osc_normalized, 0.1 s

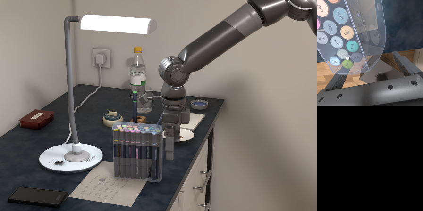R 513 -407 98, -1 0 -100, -63 -78 0, 110. Camera 1180 729 710, -45 -82 -35, -88 47 1

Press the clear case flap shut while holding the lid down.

[0.000, 0.000, 0.000, 0.000, 0.000, 0.000, -1.00]
